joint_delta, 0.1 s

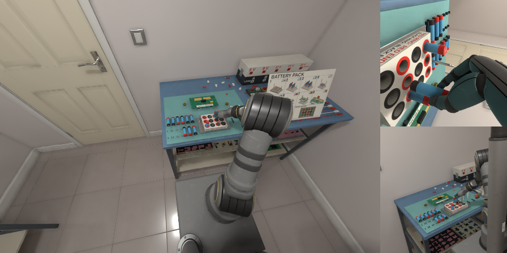R joints 22 22 -16 115 -104 -66 -12, 487 -110 103, 74 0 -67, 0 100 0, 6, tips 13 26 105, 13 52 106, 6 37 56. Torso joints 487. Base. Camera 13 145 651, 60 -11 -80, -18 -98 0

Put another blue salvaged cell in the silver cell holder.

R500502501506504502492494t501506498i501494499m500500499 B500500500
